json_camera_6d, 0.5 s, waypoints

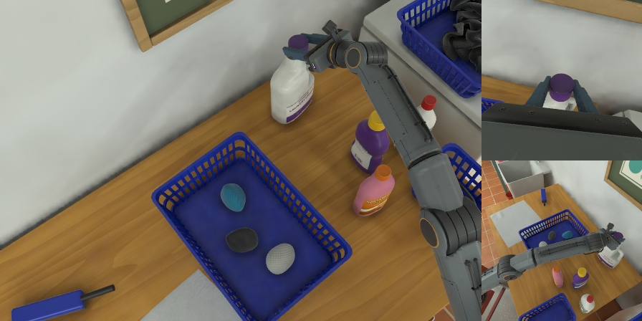R 156 -327 1333, -51 -31 80, 75 -62 24, 57. Camera 1393, -8 -45 -89
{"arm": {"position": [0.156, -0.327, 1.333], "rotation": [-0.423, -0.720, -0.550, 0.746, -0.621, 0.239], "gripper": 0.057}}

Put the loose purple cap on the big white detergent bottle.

{"arm": {"position": [0.156, -0.336, 1.339], "rotation": [-0.419, -0.717, -0.557, 0.747, -0.621, 0.238], "gripper": 0.047}}
